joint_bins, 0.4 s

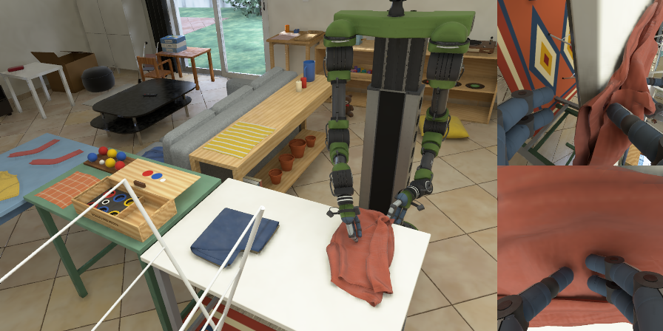R joints -24 21 77 8 -51 -164, 619 75 805, 0 34 -94, -98 -20 -7, 12, tips 0 -15 145, 12 14 147, -12 14 146. L joints 4 -32 98 -36 39 -147, 426 159 770, 81 -27 -52, 50 -16 85, 52, tips 0 35 145, 12 -34 147, -12 -34 146. Torso joints 597. Base. Camera 1736 401 1852, -69 -50 -52, -54 84 -9

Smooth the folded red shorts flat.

128 128 128 128 128 128 26 128 128 128 128 129 127 128 128 128 137 125 129 119 134 135 105 128 128 128 128 128 128 128 128 128 128 128 128 128
